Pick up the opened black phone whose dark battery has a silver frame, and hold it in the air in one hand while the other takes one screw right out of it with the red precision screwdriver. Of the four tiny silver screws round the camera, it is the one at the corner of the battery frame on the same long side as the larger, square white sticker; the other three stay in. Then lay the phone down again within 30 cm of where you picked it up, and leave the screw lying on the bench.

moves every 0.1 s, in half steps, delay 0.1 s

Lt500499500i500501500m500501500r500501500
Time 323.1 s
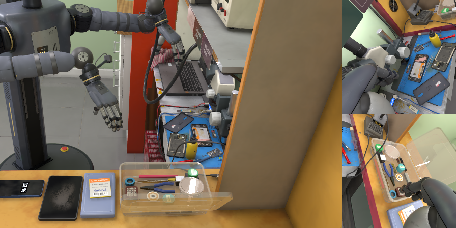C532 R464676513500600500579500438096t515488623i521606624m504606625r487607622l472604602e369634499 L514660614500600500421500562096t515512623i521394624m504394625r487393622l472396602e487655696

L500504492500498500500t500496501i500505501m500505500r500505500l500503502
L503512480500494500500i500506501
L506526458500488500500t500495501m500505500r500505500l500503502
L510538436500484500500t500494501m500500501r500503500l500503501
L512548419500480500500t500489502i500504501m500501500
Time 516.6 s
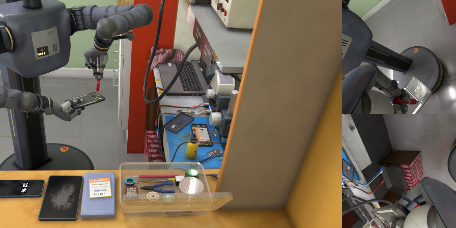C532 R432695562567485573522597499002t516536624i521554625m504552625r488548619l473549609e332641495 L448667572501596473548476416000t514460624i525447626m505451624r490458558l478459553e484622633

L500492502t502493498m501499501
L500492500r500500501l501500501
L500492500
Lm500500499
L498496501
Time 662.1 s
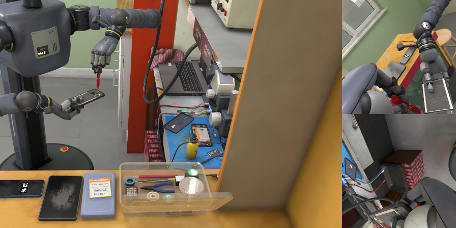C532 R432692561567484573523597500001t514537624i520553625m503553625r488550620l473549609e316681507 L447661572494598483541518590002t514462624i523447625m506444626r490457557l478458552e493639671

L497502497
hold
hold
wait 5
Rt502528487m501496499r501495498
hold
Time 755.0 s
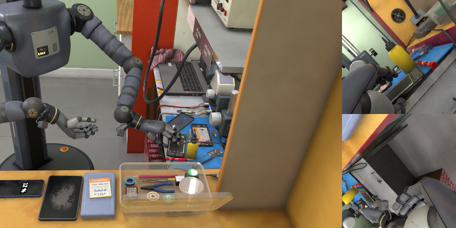C532 R449698532595491531512599493021t515529624i521565625m504565625r487565621l472567609e323686508 L520730549558581490423558525048t516454619i521391623m504390625r488390621l472397603e476688640

L494502500
L494502500
L494500500
L496500501
hold
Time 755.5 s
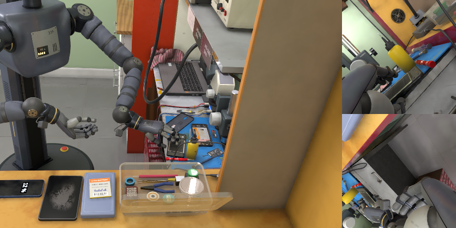C532 R449698532595491531512599493021t515529624i521565625m504565625r487565621l472567609e323686508 L519730549558581490423558525048t516453619i521391623m504390625r488390621l472396603e476688640

hold
hold
L496494499
L492486500
L486474505e509488504
L481464512e514484512
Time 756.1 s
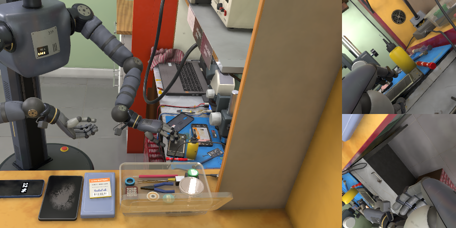C532 R449698532595491531512599493021t515529624i521565625m504565625r487565621l472567609e323686508 L517728549558581490423558525048t516453619i521391623m504390625r488390621l472396602e476688640

L476454523
L473448533
L471446542
L469444548
L471448549e520482536
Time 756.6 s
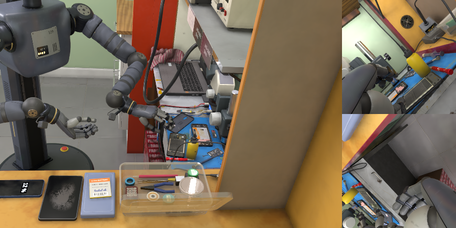C532 R449698532595491531512599493021t515529624i521565625m504565625r487565621l472567609e322686508 L510715558558581490423558525047t516453619i521391623m504390625r488390621l472396602e480685647

L475452543
L482464531
L489478520
L494490509
hold
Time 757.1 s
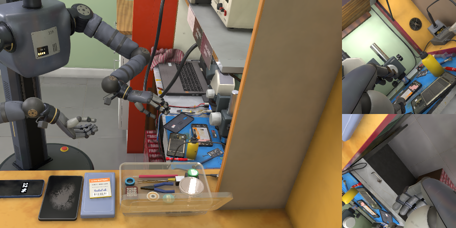C532 R449698532595491531512599493021t515529624i521565625m504565625r487565621l472567609e323686508 L505705566558581490423558525047t516453619i521391623m504390625r488390621l472396602e484681654

hold
hold
Rt500495501i500505500m500505500r500506501l500506500 Lt499524505i500513503m500520501r500521501l500513506
Rt500487501i500514500m500513500r500514501l500513500 Lt499545505i500514502m500516500r500518501l500511505
Rt500481500i500519500m500518500r501514501l499519500 Lt499542504i500512502m500514500
Rm500515500r501512500l500515500 Li500507500
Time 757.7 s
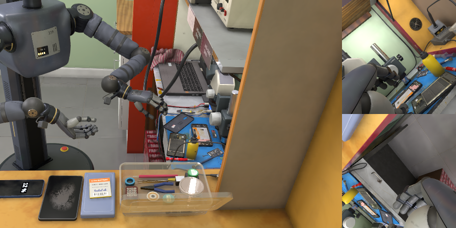C532 R449698532595491531512599493030t515524625i521569625m504570625r487570622l472572609e323686508 L505705566558581490423558525054t516472624i521402625m504404626r488405622l473407608e484681654

Rr500509499
hold
hold
Rr500501500
hold
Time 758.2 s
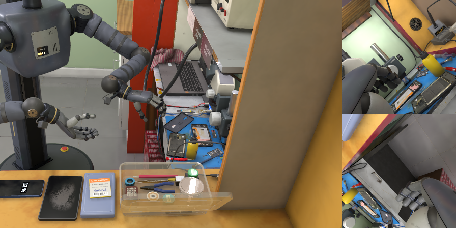C532 R449698532595491531512599493060t515509624i521584625m504584625r487585621l472587609e323686508 L505705566558581490423558525075t515498624i521408625m504407626r488408622l473410609e484681654

hold
hold
hold
hold
hold
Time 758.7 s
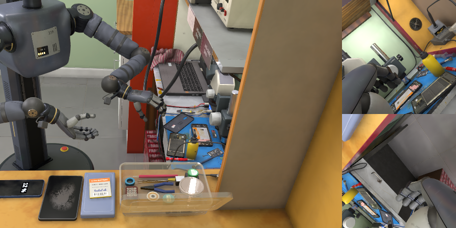C532 R449698532595491531512599493060t515509624i521584625m504584625r488585621l472587609e323686508 L505705566558581490423558525075t515498624i521408625m504407626r488408622l473410609e484681654

hold
hold
hold
hold
hold
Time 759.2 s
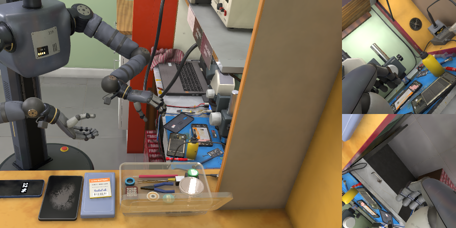C532 R449698532595491531512599493060t515509624i521584625m504584625r488585621l472587609e323686508 L505705566558581490423558525075t515498624i521408625m504407626r488408622l473410609e484681654

done
